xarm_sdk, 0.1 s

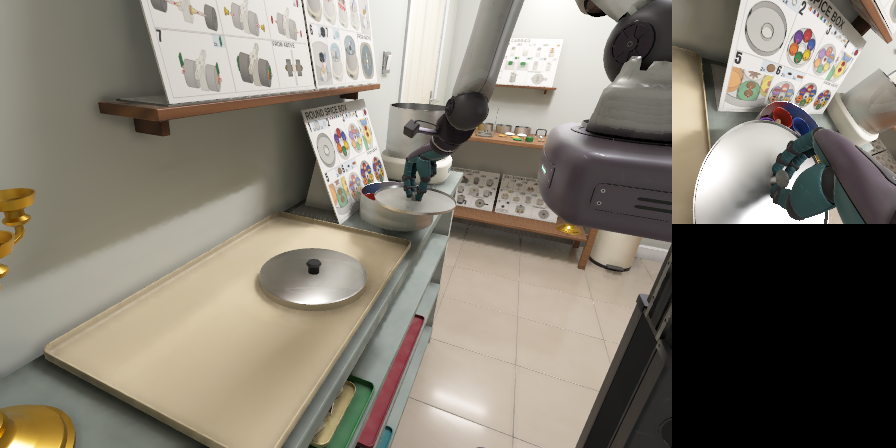R 384 -242 114, 0 0 -100, 71 -70 0, 11, tips 15 33 124, 25 59 125, 6 60 125, -10 43 56, -22 42 51. Base. Camera 199 620 400, 38 -84 -40, -90 -43 4
arm.set_servo_cartesian([384.1, -242.2, 113.7, 179.9, 0.2, 45.5])
arm.set_gripper_position(101)
arm.move_thumb(15.0, 33.1, 124.0)
arm.move_index(24.7, 58.8, 125.2)
arm.move_middle(5.8, 60.1, 125.0)
arm.move_ring(-10.4, 43.1, 55.7)
arm.move_little(-21.9, 41.6, 51.0)
base.move(0.0, 0.0, 0.0)

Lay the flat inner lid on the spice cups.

arm.set_servo_cartesian([402.6, -270.5, 114.2, 180.3, -0.1, 45.5])
arm.set_gripper_position(5)
arm.move_thumb(16.9, 53.1, 116.6)
arm.move_index(22.3, 48.5, 121.3)
arm.move_middle(5.2, 51.1, 120.6)
arm.move_ring(-10.6, 43.4, 55.5)
arm.move_little(-21.5, 41.5, 50.9)
base.move(-0.1, -0.1, 0.0)
